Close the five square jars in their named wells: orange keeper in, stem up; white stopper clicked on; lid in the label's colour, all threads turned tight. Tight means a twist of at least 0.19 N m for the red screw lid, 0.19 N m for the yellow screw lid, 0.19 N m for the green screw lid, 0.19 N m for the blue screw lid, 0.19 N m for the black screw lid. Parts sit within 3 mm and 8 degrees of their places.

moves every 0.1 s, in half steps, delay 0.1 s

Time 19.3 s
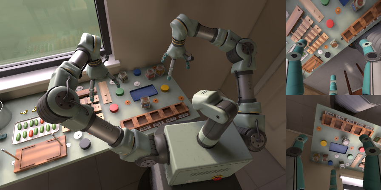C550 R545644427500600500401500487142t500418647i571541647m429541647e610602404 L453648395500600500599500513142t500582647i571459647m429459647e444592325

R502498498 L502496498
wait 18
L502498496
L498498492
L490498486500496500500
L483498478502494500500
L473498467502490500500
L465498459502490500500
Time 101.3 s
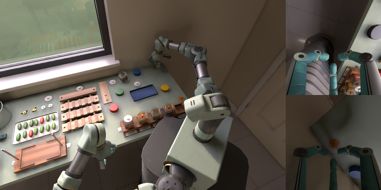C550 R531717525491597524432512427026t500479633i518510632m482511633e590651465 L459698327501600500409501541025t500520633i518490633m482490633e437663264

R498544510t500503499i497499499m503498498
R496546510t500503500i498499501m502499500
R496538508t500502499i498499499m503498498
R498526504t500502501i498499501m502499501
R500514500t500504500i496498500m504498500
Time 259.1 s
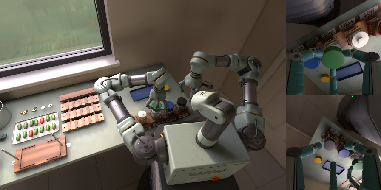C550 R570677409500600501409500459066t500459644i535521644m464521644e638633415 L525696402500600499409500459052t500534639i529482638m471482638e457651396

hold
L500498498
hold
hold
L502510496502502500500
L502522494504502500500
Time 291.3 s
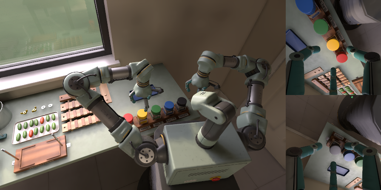C550 R580677410500600500406500465066t500459644i535521644m464521644e648634412 L504677394500600500531500405080t500548647i541476647m458476646e441614364

hold
hold
hold
hold
hold
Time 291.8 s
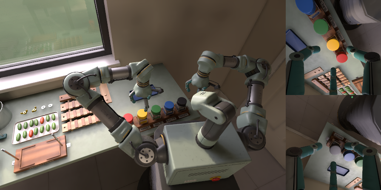C550 R580677410500600500406500465066t500459644i535521644m464521644e648634412 L504677394500600500531500405080t500548647i541476647m458476646e441614364

done
